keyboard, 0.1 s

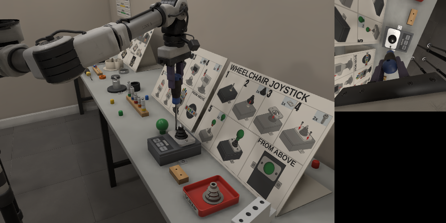R 14 309 855, 0 100 0, -62 0 -79, 31. Base. Camera 541, -2 43 90, 100 4 0

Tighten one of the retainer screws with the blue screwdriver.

> e11 x9
